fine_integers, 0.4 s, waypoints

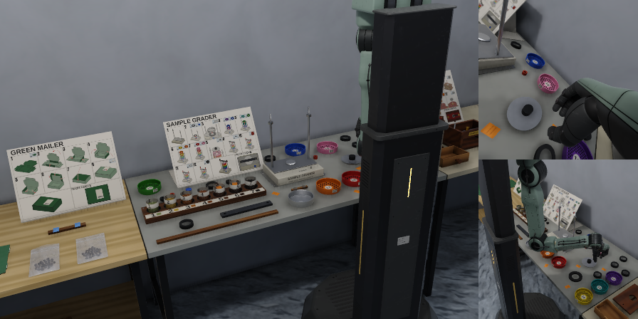R 432 -189 102, 5 3 -100, 93 37 6, 34, tips 19 30 149, 30 83 150, 8 83 150, -14 49 80. Base. Camera -1335 847 957, 88 -21 -42, -26 -96 -6
43173,-18912,10155,17441,25858,835,3382,1948,2976,14858,3048,8274,14987,780,8263,14978,-1351,4851,7988,0,0,0

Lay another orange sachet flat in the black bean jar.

46994,-22554,7583,18424,25276,276,3428,1958,2944,14864,3048,8293,14992,779,8282,14985,-1303,4849,7985,6,-1,2
